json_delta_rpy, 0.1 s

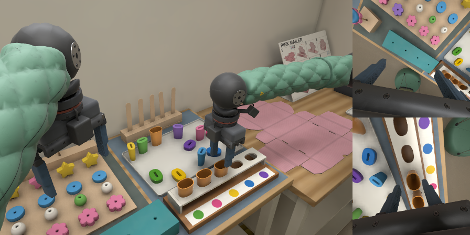R 715 -218 111, 0 0 -100, -92 40 0, 48. L 858 124 274, 0 0 -100, 0 -100 0, 110. Camera 519 323 601, 45 -71 -54, -85 -53 -1

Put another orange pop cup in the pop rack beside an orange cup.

{"right": {"position": {"x": 21.0, "y": -4.9, "z": 6.0}}, "left": {"position": {"x": 0.0, "y": -0.1, "z": 0.0}}}
